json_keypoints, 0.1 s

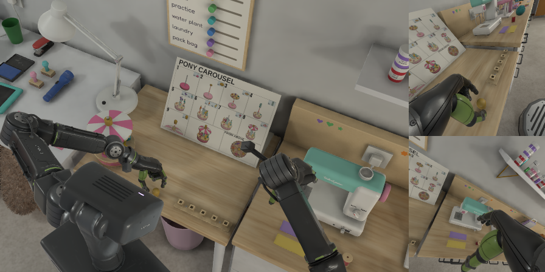R 485 -130 360, 0 0 -100, 100 0 0, 96, tips 15 -12 123, 21 106 124, 4 106 125, -13 107 122, -28 104 102. L 360 289 5, -15 -33 -93, -92 39 0, 25, tips 16 -19 124, 15 -75 126, 7 -43 74, -10 -40 66, -22 -39 59. Base. Camera -112 -392 1329, 45 43 -78, 72 -70 3
{"right": {"points": [484.9, -129.4, 480.2, 426.6, -129.6, 360.3, 542.6, -129.6, 360.0], "thumb": [15.0, -12.0, 123.1], "index": [21.1, 105.6, 124.2], "middle": [4.0, 106.3, 125.3], "ring": [-12.5, 106.7, 121.6], "little": [-28.1, 104.4, 102.2]}, "left": {"points": [378.1, 328.9, 116.7, 339.8, 297.7, 5.1, 381.2, 280.1, 4.8], "thumb": [15.6, -19.2, 124.2], "index": [15.1, -74.9, 125.7], "middle": [6.5, -43.3, 74.4], "ring": [-10.2, -40.5, 66.3], "little": [-21.6, -38.8, 59.5]}, "base": [0.0, 0.0, 0.000]}

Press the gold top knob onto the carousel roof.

{"right": {"points": [484.4, -129.3, 480.4, 426.3, -129.4, 360.5, 542.3, -129.4, 360.3]}, "left": {"points": [378.3, 327.6, 103.3, 340.3, 296.3, -8.5, 381.9, 278.8, -8.6], "thumb": [15.5, -19.2, 124.2], "index": [15.1, -74.8, 125.3], "middle": [6.5, -43.4, 74.5], "ring": [-10.3, -40.5, 66.4], "little": [-21.0, -38.9, 59.0]}}
